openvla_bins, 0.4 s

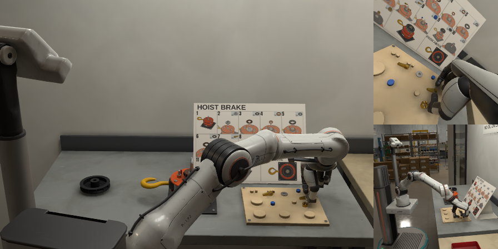R 416 250 1606, 1 93 37, 5 -36 93, 11, tips 24 44 155, 25 90 156, 9 62 105, -14 57 94, -30 55 85. Base. Camera 1648, 0 -93 -36

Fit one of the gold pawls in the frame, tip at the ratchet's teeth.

128 128 128 128 128 128 4 128 133 128 128 123 128 128 128 128 128 128 128 128 128 128 128 128 128
